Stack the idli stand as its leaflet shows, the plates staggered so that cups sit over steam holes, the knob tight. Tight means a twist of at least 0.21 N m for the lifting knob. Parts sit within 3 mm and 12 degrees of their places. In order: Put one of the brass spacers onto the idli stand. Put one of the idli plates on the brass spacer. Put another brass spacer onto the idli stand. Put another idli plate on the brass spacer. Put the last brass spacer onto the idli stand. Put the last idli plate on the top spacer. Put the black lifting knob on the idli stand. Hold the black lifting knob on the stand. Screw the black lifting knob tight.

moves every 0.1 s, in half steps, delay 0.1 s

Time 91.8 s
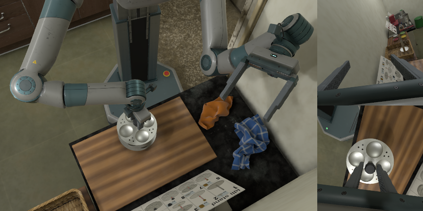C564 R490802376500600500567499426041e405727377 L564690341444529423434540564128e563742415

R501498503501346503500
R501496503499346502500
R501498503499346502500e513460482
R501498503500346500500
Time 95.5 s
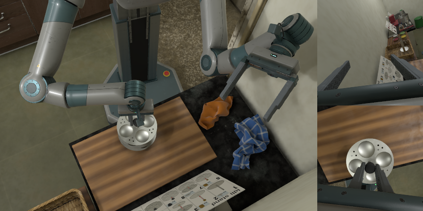C564 R490802376500600500401500514030e406747387 L564690341444529423434540564128e563743414

R501504503500654500500
R501504503500648500500
R501504503500608500500
R501504503500562500500
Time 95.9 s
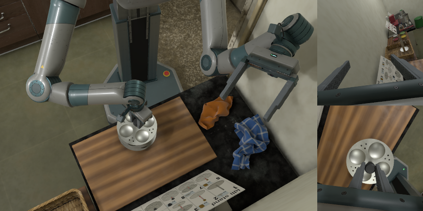C564 R490802376500600500444500583030e409755392 L564690341443529423434540564128e563743414

hold
hold
hold
hold
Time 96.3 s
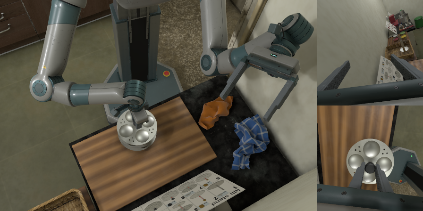C564 R490802376500600500459500591030e409756392 L564690342444529423434540564128e563743414

R501502503500452500511
R501502503499402502500e489460472
R501500503499360502500
R499494502500344500500
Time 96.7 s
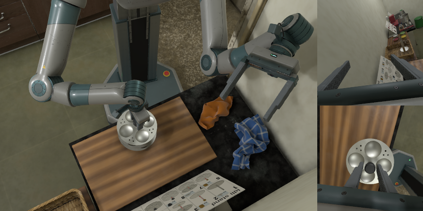C564 R490803376500600500435500576041e408752389 L564690341444529423434540564128e563743414

R499494502500340500500
R501494503500340500500
R501496503500338500500
R501496503502338501500
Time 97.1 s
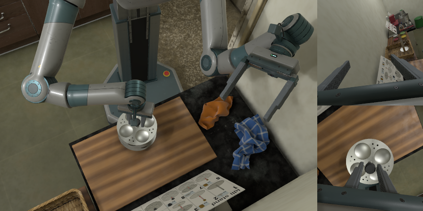C564 R490802376500600499400500509041e406745386 L564690341444529423434540564128e563743414

R501498503502338501500
R501498503502340501500
R499498502500340500500
R499498502500338500500
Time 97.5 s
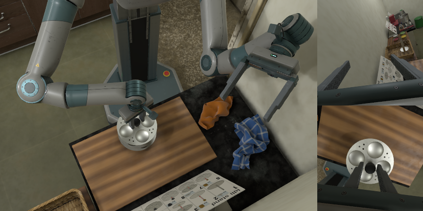C564 R490802376500600500439499421041e406736381 L564690341444529423434540564128e563743414

R501498503500338500500
R501498503502338501500
R501498503502338501500e503454479
R501498503502338501500
